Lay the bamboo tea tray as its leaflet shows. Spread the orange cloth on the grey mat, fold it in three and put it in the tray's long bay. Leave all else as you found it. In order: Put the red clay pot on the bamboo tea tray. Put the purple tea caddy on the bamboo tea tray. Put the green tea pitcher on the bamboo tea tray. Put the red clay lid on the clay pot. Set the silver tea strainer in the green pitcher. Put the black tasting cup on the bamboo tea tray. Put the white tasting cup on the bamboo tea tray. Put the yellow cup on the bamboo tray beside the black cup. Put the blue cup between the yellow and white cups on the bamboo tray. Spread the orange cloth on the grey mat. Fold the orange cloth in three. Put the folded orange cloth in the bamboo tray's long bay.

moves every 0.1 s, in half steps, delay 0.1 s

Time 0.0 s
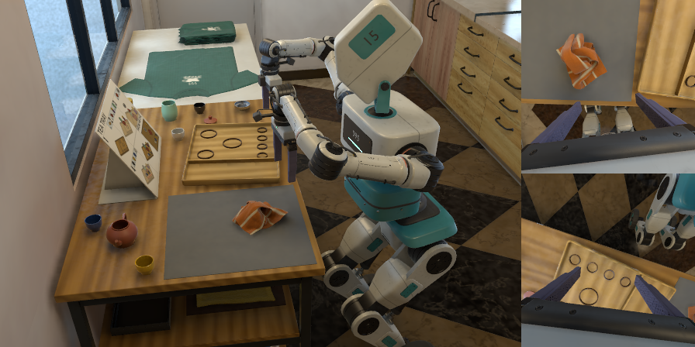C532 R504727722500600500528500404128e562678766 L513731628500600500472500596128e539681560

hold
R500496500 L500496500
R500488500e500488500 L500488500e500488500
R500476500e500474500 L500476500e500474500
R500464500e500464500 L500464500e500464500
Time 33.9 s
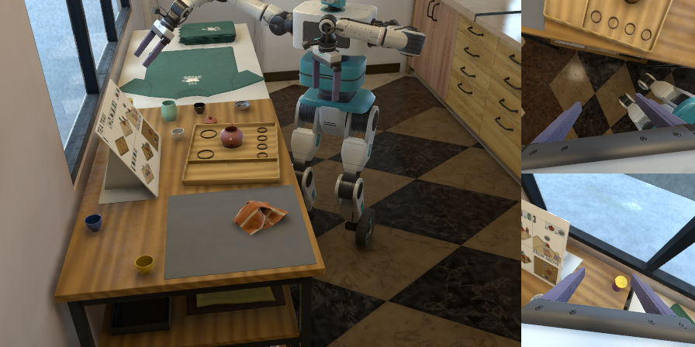C532 R368692793434570474457493590108e453643872 L556710731500600501456500590128e629657716

R462546582493526491500e493556527
R471552566496522490500e492556519
R481556551496518490500e491556511
R487558536496516488500e488556502
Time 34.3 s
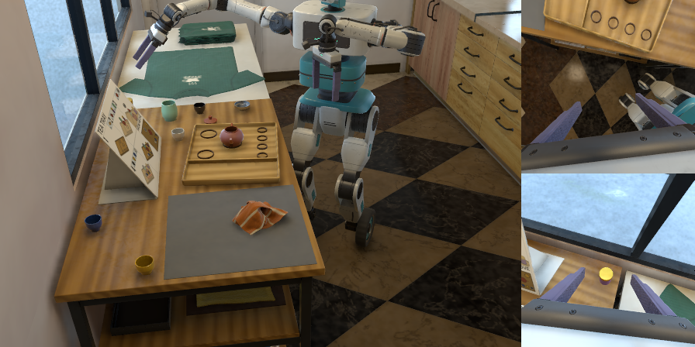C532 R360702809435574481473501596108e452655879 L556710730500600500456500590128e629657716

R492558519498514488500e486554492
R494556504498510488500e485550485
R499550491499508491500e484544481
R501542481499506491500e486538475
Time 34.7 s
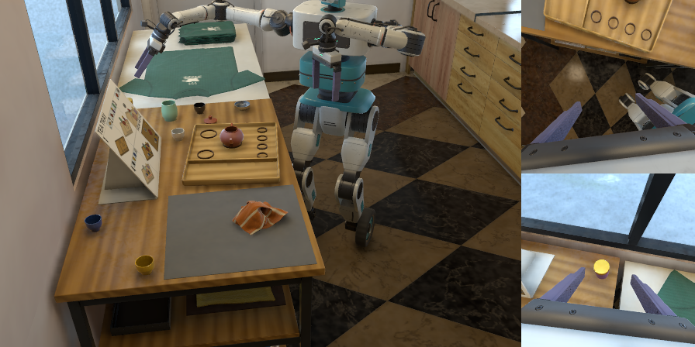C532 R358715812441579485482506598108e449667878 L556710730500600500456500590128e629657716

R502534473501502492500
R503526467502500494500
R504516463502500496500e488518467 Le499500502
R503508462e486510466
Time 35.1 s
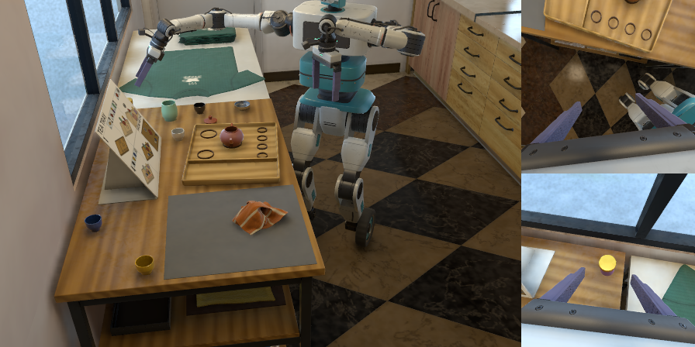C532 R359722806445582487484506599108e446675871 L556710730500600500456500590128e629657716

R501500460503500499500e488508467
R503498462504498500500e487504464
R501492466e490502468
R501490470504498502500e492500473
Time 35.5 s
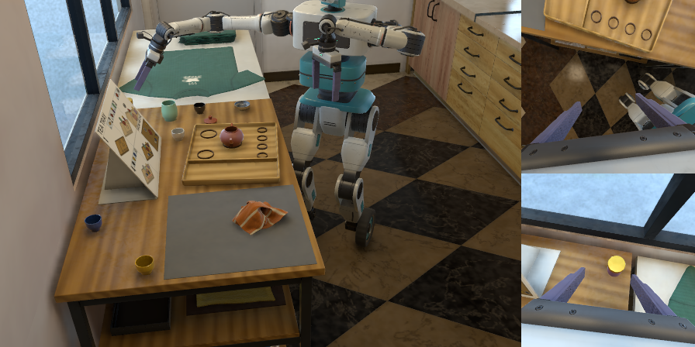C532 R359722798445583488484504599108e444677864 L556710730500600500456500590128e629657716

R502488473e493496475
R499486476503500503500e494494478
R499486480e496494483
R500488485502500501500
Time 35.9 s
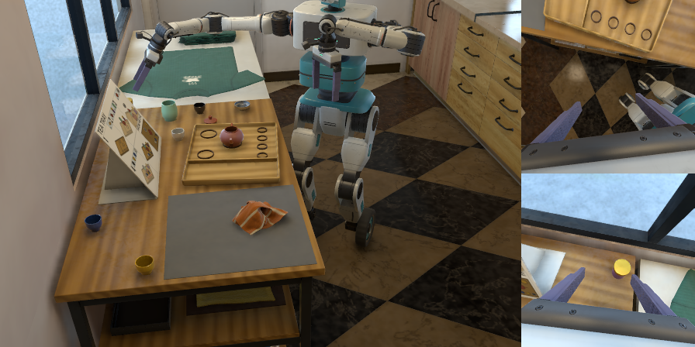C532 R360719792444582490483501599108e443676858 L556710730500600500456500590128e629657716

R500492489502498501500
R499494491
hold
hold
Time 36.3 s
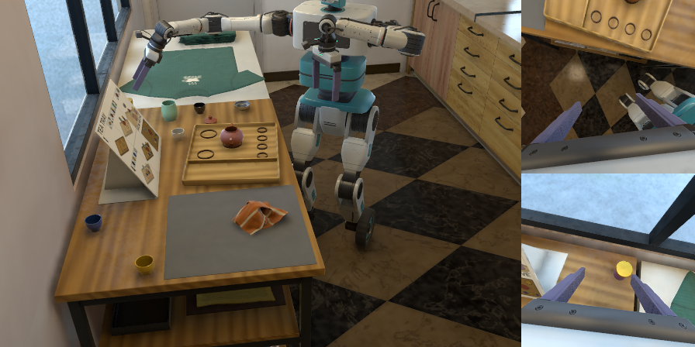C532 R360718790444582490482500598108e442676855 L556710730500600500456500590128e629657716

hold
R494506504500500500477
R485514509
R473524519
R462534525
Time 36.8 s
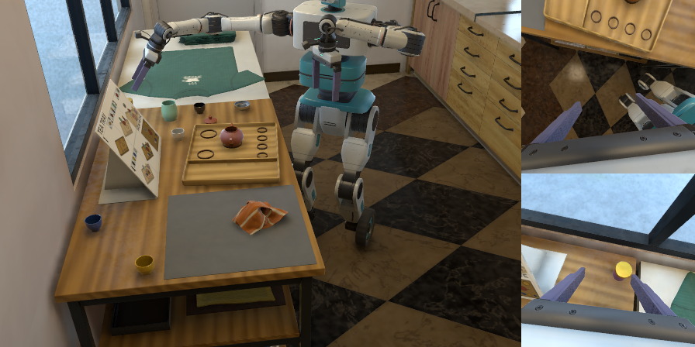C532 R358719791444582490482500598108e442676855 L556710730500600500456500590128e629657716

R450546531499500502500
R447554534
R453550530
R462540523
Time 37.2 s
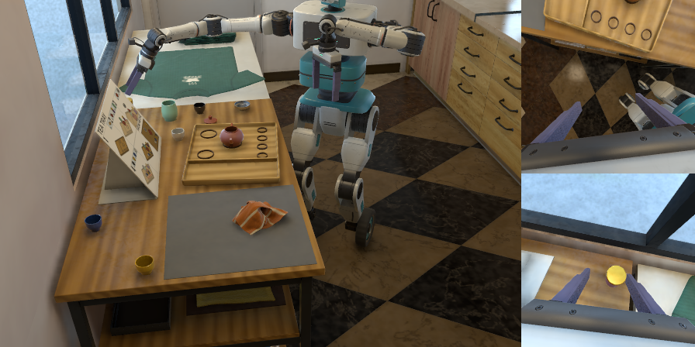C532 R348729797444582490483500598085e442678854 L556710730500600500456500590128e629657716

R477528514
R488516508
R496508505
hold
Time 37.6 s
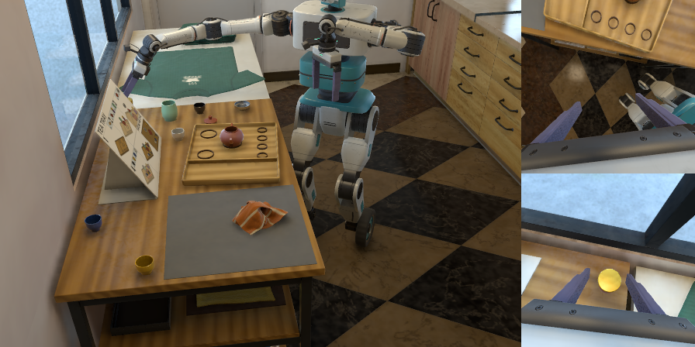C532 R342735801443582490482500598085e442680851 L556710730500600500456500590128e629657716

R500500500500502500500
hold
hold
R500506500
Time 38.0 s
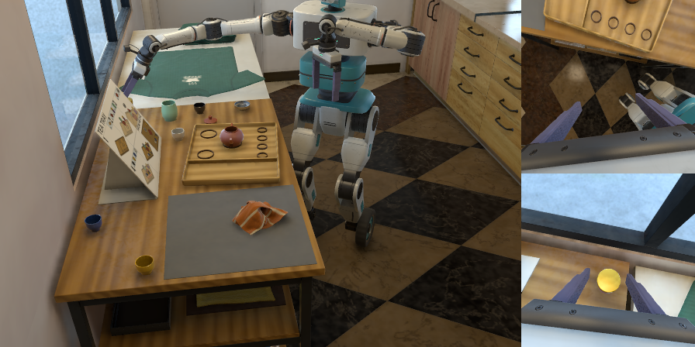C532 R342736801443582490483500599085e442680850 L556710730500600500456500590128e629657716

R497516501
R497532503500498500500
R497542503
R497544503
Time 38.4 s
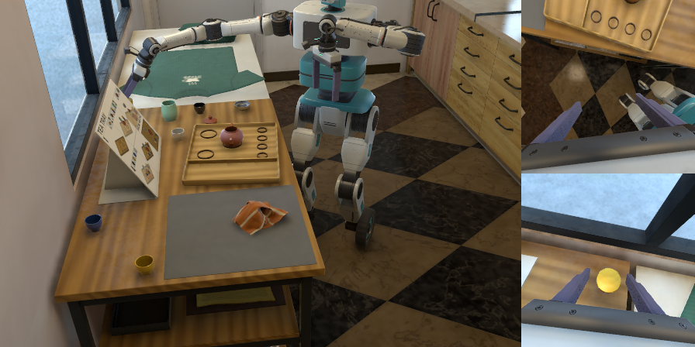C532 R342739801443582490483500598085e442681850 L556710730500600500456500590128e629657716

R497538501500500500472
R499526502
R502514501
hold
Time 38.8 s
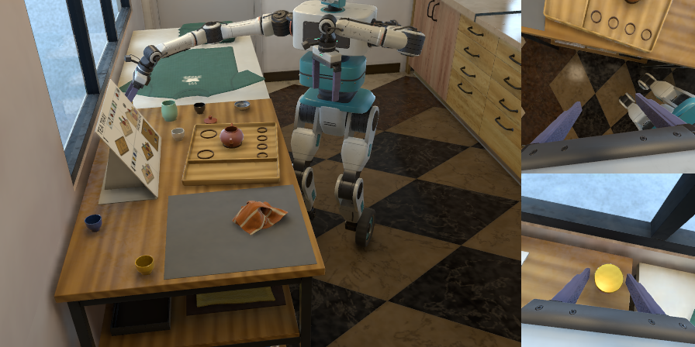C532 R341747802443582490483500598079e442684849 L556710730500600500456500590128e629657716

hold
hold
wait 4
R499502497
hold
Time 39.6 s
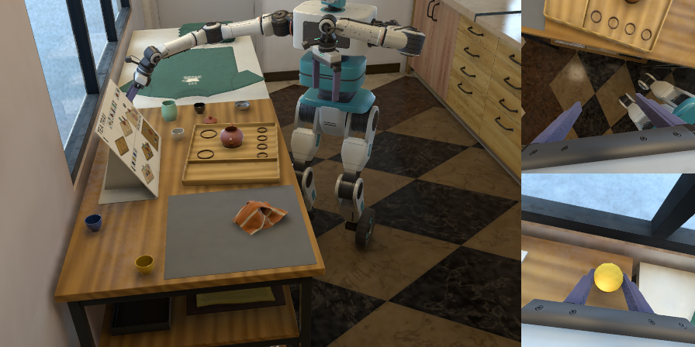C532 R341748802443582490483500598060e442684849 L556710731500600500456500590128e629657716

hold
R501494498
R503486497
R510472491
